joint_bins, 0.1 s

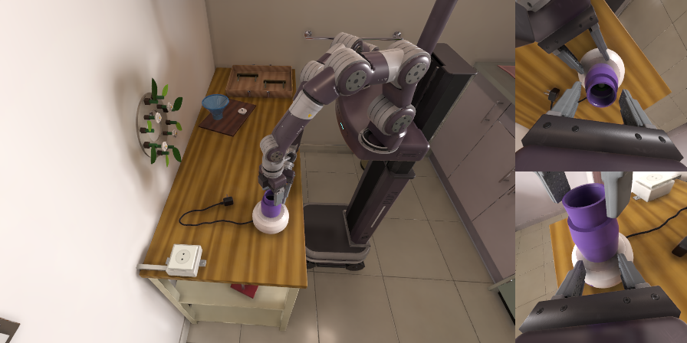R joints -45 63 32 72 148 44 8, 397 263 74, 26 79 -56, 95 -31 0, 60. L joints 19 11 65 70 0 35 14, 412 308 165, -1 -1 -100, -55 84 0, 70. Torso joints 848. Base. Camera 427 853 897, 4 -66 -75, -100 -5 -1

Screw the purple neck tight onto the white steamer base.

128 128 128 128 128 128 128 162 128 130 127 128 129 127 169 190 128 128 128 128
